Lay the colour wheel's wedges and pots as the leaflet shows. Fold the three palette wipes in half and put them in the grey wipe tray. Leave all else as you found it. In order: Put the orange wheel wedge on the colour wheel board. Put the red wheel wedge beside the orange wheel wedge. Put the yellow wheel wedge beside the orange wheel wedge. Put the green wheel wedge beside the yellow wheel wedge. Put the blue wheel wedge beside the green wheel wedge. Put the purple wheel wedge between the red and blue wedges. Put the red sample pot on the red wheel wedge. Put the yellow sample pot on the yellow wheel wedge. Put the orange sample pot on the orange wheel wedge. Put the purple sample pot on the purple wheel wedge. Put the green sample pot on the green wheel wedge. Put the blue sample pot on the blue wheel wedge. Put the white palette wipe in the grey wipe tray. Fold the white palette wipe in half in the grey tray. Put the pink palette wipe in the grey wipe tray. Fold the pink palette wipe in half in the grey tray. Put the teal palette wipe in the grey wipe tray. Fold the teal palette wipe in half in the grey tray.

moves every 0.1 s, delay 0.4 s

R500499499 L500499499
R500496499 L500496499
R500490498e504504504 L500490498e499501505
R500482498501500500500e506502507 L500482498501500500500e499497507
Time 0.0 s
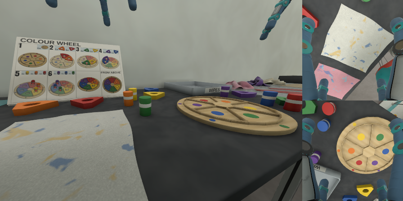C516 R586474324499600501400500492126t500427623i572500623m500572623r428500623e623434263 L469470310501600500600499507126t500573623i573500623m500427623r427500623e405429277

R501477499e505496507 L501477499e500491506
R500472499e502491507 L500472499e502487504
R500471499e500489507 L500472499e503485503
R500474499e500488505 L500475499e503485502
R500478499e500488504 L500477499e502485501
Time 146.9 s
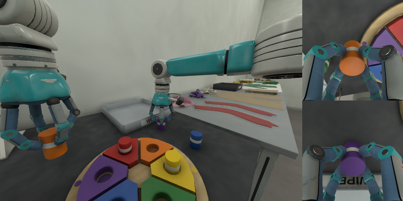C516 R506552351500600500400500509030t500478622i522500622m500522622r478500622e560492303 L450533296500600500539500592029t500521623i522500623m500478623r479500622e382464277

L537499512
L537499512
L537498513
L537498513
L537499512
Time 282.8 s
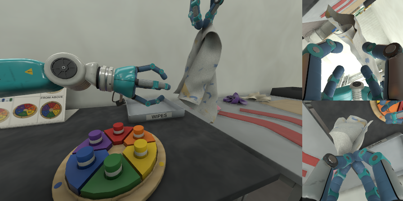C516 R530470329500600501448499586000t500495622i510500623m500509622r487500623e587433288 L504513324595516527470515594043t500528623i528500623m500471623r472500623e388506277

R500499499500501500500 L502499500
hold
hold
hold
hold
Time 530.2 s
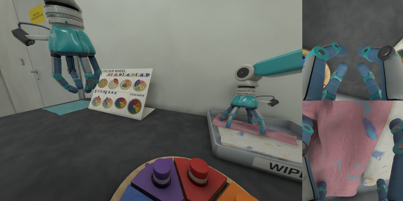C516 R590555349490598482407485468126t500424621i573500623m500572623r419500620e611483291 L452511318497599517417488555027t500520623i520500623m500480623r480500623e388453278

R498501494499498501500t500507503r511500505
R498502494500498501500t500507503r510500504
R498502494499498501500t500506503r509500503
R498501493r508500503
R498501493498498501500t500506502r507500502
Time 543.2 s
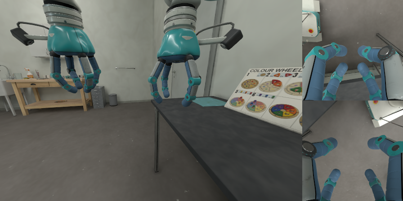C516 R509515308500600500406500465063t500462624i538500623m500538623r462500623e582457301 L452511318497598517417488555027t500520623i520500623m500480623r480500623e388453278

B542540486
B549539487
B555539488
B560538489
B564538489
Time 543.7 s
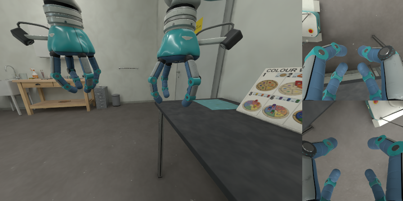C516 R509515308500600500406500465063t500462624i538500623m500538623r462500623e582457298 L452511318497599517417488555027t500520623i520500623m500480623r480500623e388453276

B566537489
B566537489
B566536489
B565535489
B563535488
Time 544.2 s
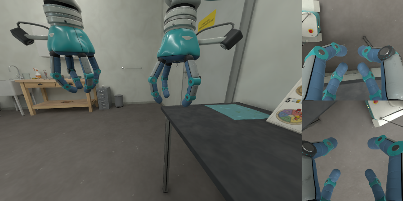C516 R509515308500600500406500465063t500462624i538500623m500538623r462500623e582457296 L452511318497599517417488555027t500520623i520500623m500480623r480500623e388453274

B558534488
B552534487
B546534485
B539533483
B531533483
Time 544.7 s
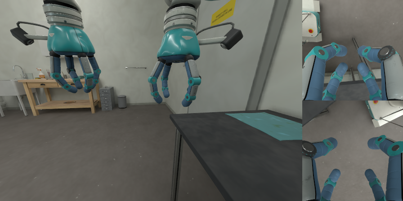C516 R509515307500600500406500465063t500462624i538500623m500538623r462500623e582457296 L452511318497599517417488555027t500520623i520500623m500480623r480500623e388453274

B523533481
B513533480
L501498498
R501498497
hold
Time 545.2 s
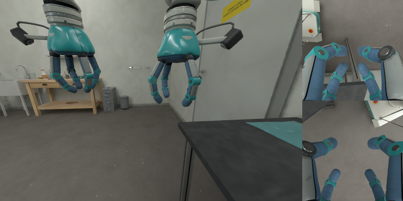C516 R509515307500600500406500465063t500462624i538500623m500538623r462500623e582457298 L452511318497599517417488555027t500520623i520500623m500480623r480500623e388453276

hold
hold
hold
hold
L499498498
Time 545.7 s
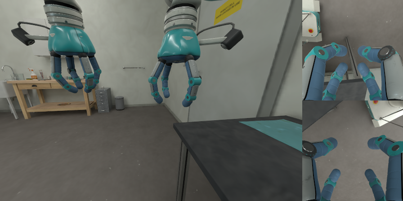C516 R510515308500600500406500465063t500462624i538500623m500538623r462500623e582457300 L452511318497599517417488555027t500520623i520500623m500480623r480500623e388453278

hold
hold
B500500499
B501500492
B502500480
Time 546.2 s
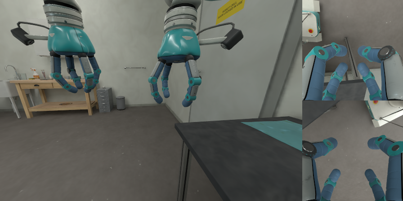C516 R510515308500600500406500465063t500462624i538500623m500538623r462500623e582457300 L452511318497599517417488555027t500520623i520500623m500480623r480500623e388453278

B504499463
L502498499 B507498446
R502499500 B509497437
B511495430
R501499500 B512493428
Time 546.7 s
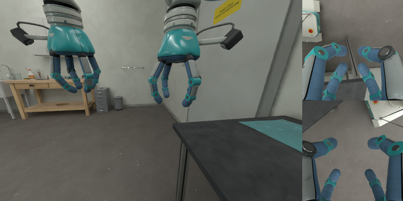C516 R510515307500600500406500465063t500462624i538500623m500538623r462500623e581457301 L452511318497599517417488555027t500520623i520500623m500480623r480500623e387453276

B513490432
B513487441
L500499500 B512485450
B510482463
B509480471
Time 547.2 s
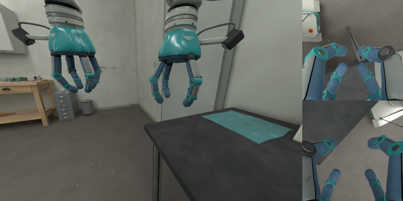C516 R510515308500600500406500465063t500462624i538500623m500538623r462500623e580457302 L452511318497599517417488555027t500520623i520500623m500480623r480500623e387453274

B508478478
R500499500 B506477493
L499499499 B505476499
B507476492
B512476479
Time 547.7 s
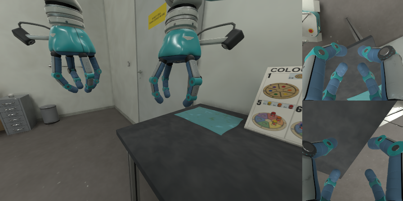C516 R510515308500600500406500465063t500462624i538500623m500538623r462500623e582457301 L452511318497599517417488555027t500520623i520500623m500480623r480500623e388453277

B519475471
B524474466
B528474459
B531472454
B532470450
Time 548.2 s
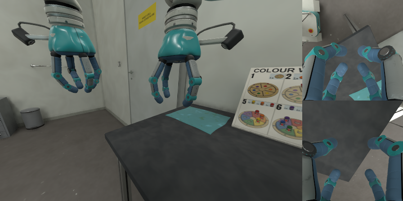C516 R510515308500600500406500465063t500462624i538500623m500538623r462500623e582457301 L452511318497598517417488555027t500520623i520500623m500480623r480500623e388453278

R501499500 L501499500 B533468447
B533466449
B530465455
B527463463
B523461473
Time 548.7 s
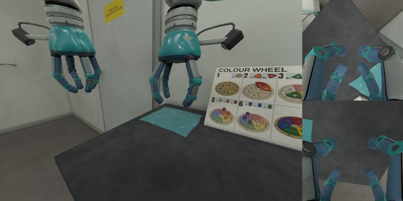C516 R510515308500600500406500465063t500462624i538500623m500538623r462500623e580457301 L452511318497599517417488555027t500520623i520500623m500480623r480500623e387453273

B517459485
B511458499
L499498497 B504456512
R499498497
hold
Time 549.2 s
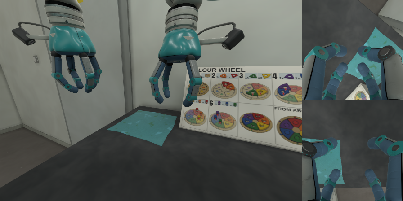C516 R510515307500600500406500465063t500462624i538500623m500538623r462500623e581457300 L452511318497599517417488555027t500520623i520500623m500480623r480500623e388453275

hold
hold
hold
hold
hold
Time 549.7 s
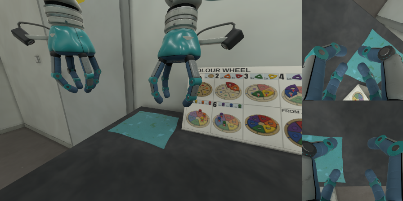C516 R510515307500600500406500465063t500462624i538500623m500538623r462500623e582457301 L452511318497599517417488555027t500520623i520500623m500480623r480500623e388453278

hold
hold
R499501501t500501500i499500500m500499500r501500500 L501501502500501500500t500505500i504500500m500496500r496500500 B500500500
R498504504t500505499i494500499m500494499r506500499 L502504505499503500500t500513500i513500500m500487500r487500500
R495508509t500502500i499500500m500498500r502500500 L503509511498506500500t500516500i516500500m500484500r484500500
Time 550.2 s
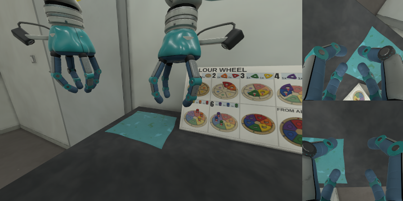C516 R510515307500600500406500465063t500462624i538500623m500538623r462500623e582457300 L452511318497599517417488555027t500520623i520500623m500480623r480500623e388453278

R495510511500501500500 L506513516497508500500
R494513512t500499500 L509514518497510500500t500506500m500493500
R491517517500501500500 L508518522496511500500
R489519521500501500500 L507521525496512500500
R489519521 L507522526496513500500
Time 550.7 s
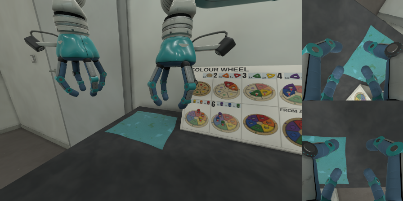C516 R508518310500600500406500465057t500465623i535500623m500535623r465500623e581459301 L453514321498599515421489560051t500533623i532500623m500468623r468500623e389455279

R489520519501501500500 L508522525496513500500
R490521517 L508522525496513500500
R491523516500501500500 L508524524496514500500
R492525515 L508527522496513500500
R494525512 L506528518498509500500
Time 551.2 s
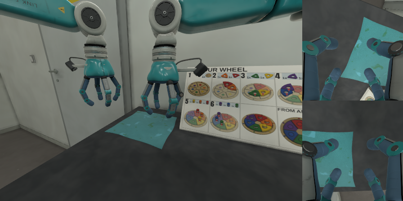C516 R503529322500600500405500467059t500464623i536500623m500536623r464500623e573467304 L457527336500600506438495578059t500536623i537500623m500464623r463500623e401466288

R496526509e489514501 L505528514500506500500
R497524506 L504526510501504500500
R497521504 L503523506
R498517502 L502520504500501500500
R499513502 L501516503500501500500
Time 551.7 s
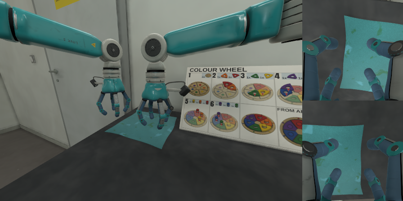C516 R499542329500600499405500468059t500464623i536500623m500536623r464500623e567475304 L460541346500600500453501588059t500536623i537500623m500464623r463500623e412475292

R500509501 L501511502
R500505500 L501506501501501500500
R500502499
L500500499
hold
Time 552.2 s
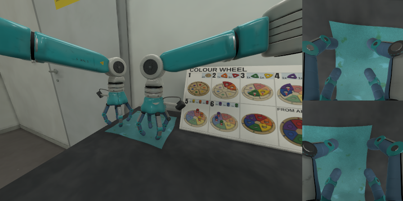C516 R498552331500600500405500468059t500464623i536500623m500536623r464500623e563482304 L462553349500600500457500590059t500536623i537500623m500464623r463500623e418484293

hold
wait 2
R500501500 L499500498
R500504500 L499503496
R500506499 L498506496
R500507499 L499506497
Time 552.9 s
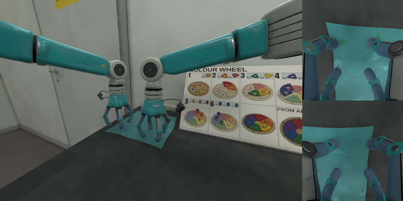C516 R498553331500600500405500468059t500464623i536500623m500536623r464500623e563482304 L462554349500600500457500590059t500536623i537500623m500464623r463500623e419484293

R500506499 L500505497
R500505500 L500505498
R500503500 L500503499
R500501499 L500501499
hold
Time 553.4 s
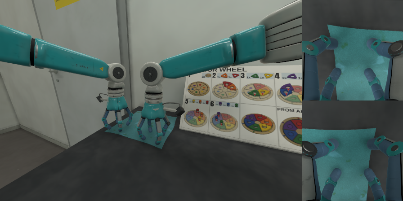C516 R498557331500600500405500468059t500464623i536500623m500536623r464500623e563484304 L461557348500600500457500590059t500536623i537500623m500464623r463500623e417485293

hold
hold
R500500499 L500499499
Rm500501500 L500500499
R500501499r499500500 L500501499
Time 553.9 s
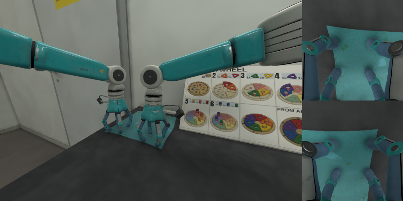C516 R498558331500600500405500468059t500464623i536500623m500536623r464500623e562485304 L461559348500600500457500590059t500536623i537500623m500464623r463500623e418486293

L500501499
L500501500
L500501500
hold
R500501499
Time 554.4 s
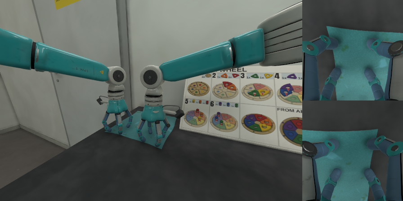C516 R498558332500600500405500468059t500464623i536500623m500536623r464500623e562485304 L461559348500600500457500590059t500536623i537500623m500464623r463500623e418487293

L500501500
R500502499
Lm500499500
Rm500502501
Li499500501
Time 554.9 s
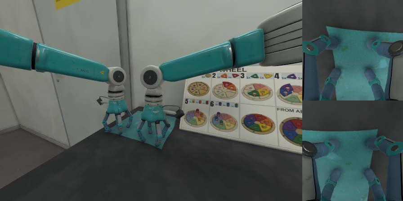C516 R498558332500600500405500468059t500464623i536500623m500536623r464500623e562485304 L461560348500600500457500590059t500536623i537500623m500464623r463500623e418487293

hold
Rt500499500i500500501
R500501499500500500500r498500500
R500501499500500501500 L500501500499500500500m500499501
R500502499r499500500
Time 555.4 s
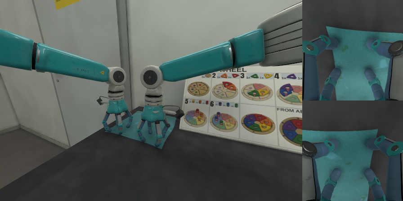C516 R498558332500600500405500468059t500464623i536500623m500536623r464500623e562485304 L461560348500600500457500590059t500536623i537500623m500464623r463500623e418487293

hold
R500501499t500503499i495500499m500495499r504500499 Lt500497499i495500499m500504499r504500500
R501501500t500510498i485500496m500485496r515500497 L499500501500500500500t500491498i486500497m500513497r513500498
R502501500t500517495i476500492m500476492r523500493 L499501502t500485496i477500493m500522493r521500494
R503501501t500518495i474500491m500475491r524500492 L499500502t500482494i475500490m500525491r525500491
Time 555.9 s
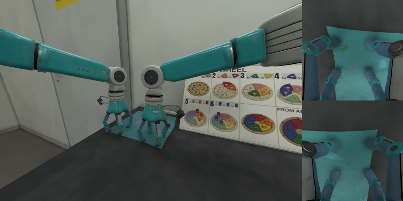C516 R498558332499600500405499468060t500463623i536500623m500536623r463500623e563486304 L461559348499600499457501590059t500536623i536500624m500464623r463500623e419487293

R502500500t500515495i481500493m500481493r519500493 L499499501t500484495i480500492m500520492r520500492
R502499500t500492504i513500506m500513506r488500505 L499499501t500507504i512500505m500488505r489500505
R502499499t500490505i517500508m500517508r485500507 L500500501t500510506i516500508m500484508r485500508
R502501500t500490505 L500500501m500484507
R504502500t500495503i507500503m500506503r496500503 L499501502t500506503i505500502m500495502r495500502
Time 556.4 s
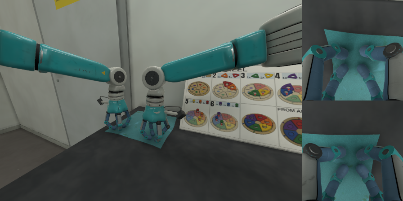C516 R499559332499600500405499468020t500480618i514500616m500514616r485500617e563486304 L461560349499600499457501590022t500520618i514500616m500485617r484500617e419487293

R504503500t500498501i499500500m500499500r502500500 L499502503t500504502i502500502m500497502r497500502
R504503501t500504499i491500497m500490497r510500497 L498502503t500500501i498500500m500502500r502500500
R505503501t500511496i482500493m500481492r519500492 L498502503t500493498i488500496m500512496r512500496
R505502501t500513494i478500489m500478489r522500489 L498501504t500486494i479500490m500522490r521500490
R503501500t500511496i483500492m500483492r517500492 L498501503t500485493i477500489m500523489r522500489
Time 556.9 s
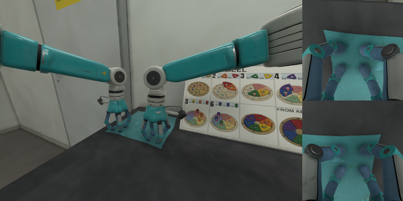C516 R499558332498600500405499468034t500476622i523500622m500524622r475500622e564486305 L461560350500600499457501590034t500523622i525500622m500475622r476500622e420488293

Rt500508497i491500496m500491496r509500496 Li485500493m500516493r515500493
Rt500490507i514500508m500515508r486500508 Lt500510505i513500507m500487507r486500507
Rt500489506 Lr484500508
Rt500489505 Li514500507m500487506
Rt500489504i510500503m500509503r492500503 Lt500508504
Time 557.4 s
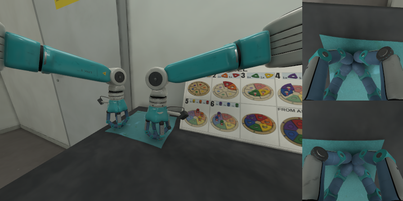C516 R501559332499600500405499468004t500490617i507500616m500507616r493500615e566486304 L460561351499600499457501590004t500510617i507500615m500492615r494500615e421488293

Rt500491504i509500503m500507503r493500503 Lt500506503i505500502m500495502r495500502
Rt500491504i510500503m500507503 Li505500502m500495502
R501501499i509500503m500507503r493500503 L500500499t500506503i505500502r496500502
R501499499t500491503i509500503m500507502 L500498499t500506502i505500501m500495501
R500498499t500482502i517500501m500516501r485500501 L500496499t500516501i514500501m500487501r487500501
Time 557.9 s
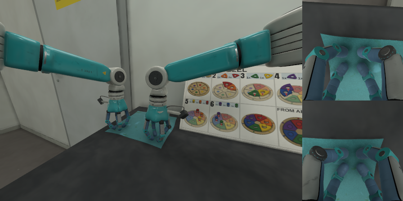C516 R501559333499600500405499468023t500482621i517500621m500518622r482500622e566486304 L460560351499600499457501590025t500519622i519500622m500481622r481500622e421488293

R498498499t500473499i526500499m500526499r475500499 L500496498t500526500i522500500m500480500r476500500
R497498499t500465496i535500496m500525498r469500497 L501497497t500532497i524500499m500477499r475500499
R497498498t500469495i523500498m500517499r482500499 L501497496t500517498i517500499m500483499r483500499
R497498498t500492499i507500500m500507500r493500500 L501498496t500504499
R497499498t500507501i496500501r501500500 L501499496
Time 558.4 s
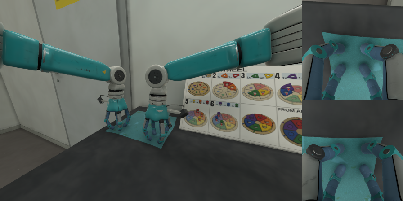C516 R501558332499600500405499468045t500470624i529500624m500528624r472500624e566485304 L460559351499600499457501590044t500529624i528500624m500472624r473500624e421487293

R497499499t500512502i493500501 L501499496i501500500
R497498499t500508501m500499500 L501499496
R496498499 L501499496
R496499498 L501498496
R497499498501500500500 L501498497
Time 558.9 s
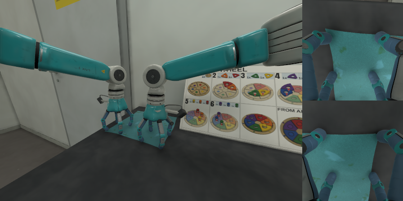C516 R499558332499600500405499468086t500448622i550500623m500548623r452500623e564485304 L461559349499600499457501590083t500549623i548500623m500453623r452500623e419487293

R497499499 L501498497
R497499499 L501499496
R497498499
R498498499 L501499497
hold
